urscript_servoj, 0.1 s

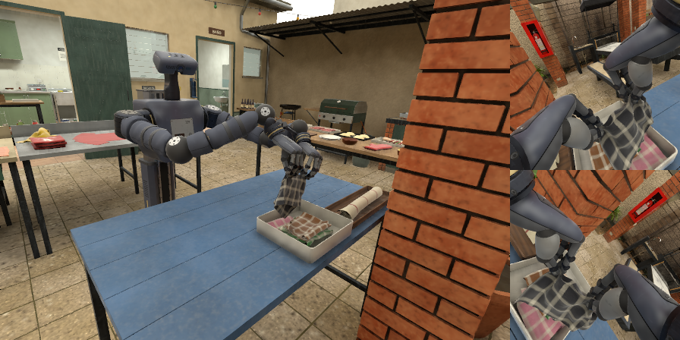R joints 81 3 -55 63 34 -86 31, 707 -3 237, 9 -12 -99, 98 21 6, 0, tips 16 36 125, 22 49 125, 3 52 124, -13 47 122, -28 49 109. L joints 69 27 -49 74 67 -59 23, 712 88 209, 6 -43 -90, -94 28 -20, 0, tips 16 -39 124, 22 -52 126, 4 -51 124, -13 -47 122, -28 -49 109. Torso joints 645. Base. Camera 1106 -750 529, -56 76 -32, 79 61 4
servoj([1.4053, 0.0528, -0.9583, 1.1013, 0.5958, -1.4963, 0.5408]) # right
rq_move(255) # right
set_thumb([0.016, 0.036, 0.125]) # right
set_index([0.022, 0.049, 0.125]) # right
set_middle([0.003, 0.052, 0.124]) # right
set_ring([-0.013, 0.047, 0.122]) # right
set_little([-0.028, 0.049, 0.109]) # right
servoj([1.2044, 0.4747, -0.8597, 1.2847, 1.1704, -1.0290, 0.3950]) # left
rq_move(255) # left
set_thumb([0.016, -0.039, 0.124]) # left
set_index([0.022, -0.052, 0.126]) # left
set_middle([0.004, -0.051, 0.124]) # left
set_ring([-0.013, -0.047, 0.122]) # left
set_little([-0.028, -0.049, 0.109]) # left
set_torso([0.645])
set_base([0.000, 0.000, 0.0000])

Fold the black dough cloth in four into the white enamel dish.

servoj([1.4547, 0.0384, -0.9905, 1.0777, 0.6106, -1.5490, 0.4529]) # right
set_thumb([0.020, 0.077, 0.102]) # right
set_index([0.018, 0.026, 0.112]) # right
set_middle([0.004, 0.043, 0.119]) # right
servoj([1.1585, 0.5017, -0.8417, 1.3633, 1.1662, -0.9749, 0.5163]) # left
set_thumb([0.021, -0.077, 0.102]) # left
set_index([0.018, -0.026, 0.113]) # left
set_middle([0.005, -0.042, 0.120]) # left
set_base([0.000, 0.000, -0.0004])
